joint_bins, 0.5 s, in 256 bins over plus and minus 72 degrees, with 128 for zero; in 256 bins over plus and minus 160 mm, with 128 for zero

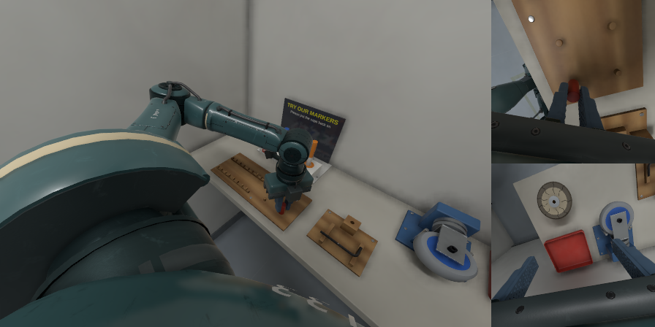R joints 116 37 -100 82 -70 99 -135, 508 -204 266, 0 0 -100, 0 100 0, 110. L joints 82 64 -95 125 80 -82 -52, 360 244 35, 0 -1 -100, 91 -41 0, 17. Torso joints 343. Base. Head 51 41. Camera 82 66 473, 47 59 -66, 78 -62 0

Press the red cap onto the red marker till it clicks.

128 128 128 128 128 128 128 255 141 135 141 118 147 111 129 0 128 128 128 128 128 128
